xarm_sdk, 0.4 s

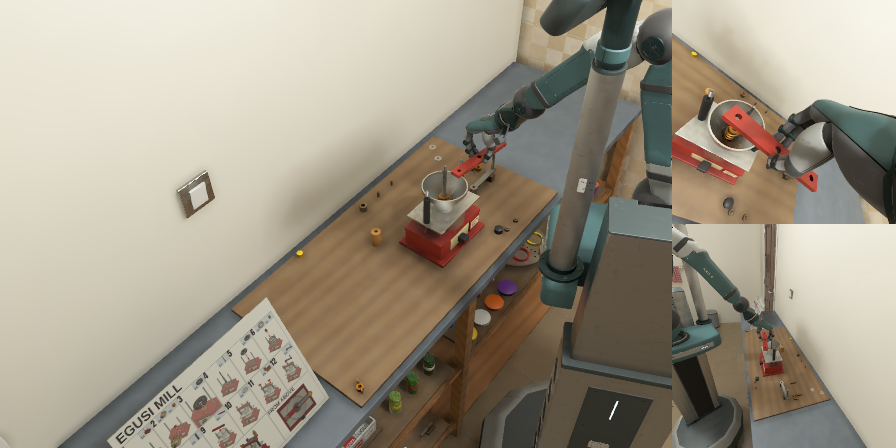R 292 387 291, 0 0 -100, 54 84 0, 21, tips 16 28 124, 24 63 125, 7 63 125. Base. Camera -1022 279 1378, 66 26 -71, 28 -96 -8
arm.set_servo_cartesian([292.1, 386.9, 291.3, -180.0, 0.0, 147.2])
arm.set_gripper_position(182)
arm.move_thumb(15.5, 27.5, 124.2)
arm.move_index(24.1, 63.1, 125.4)
arm.move_middle(6.8, 63.1, 125.2)
base.move(0.0, 0.0, 0.0)

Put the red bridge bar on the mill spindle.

arm.set_servo_cartesian([269.6, 441.8, 310.2, -180.3, 0.1, 153.0])
arm.set_gripper_position(51)
arm.move_thumb(17.0, 47.6, 118.1)
arm.move_index(22.5, 53.0, 122.3)
arm.move_middle(6.0, 52.8, 121.1)
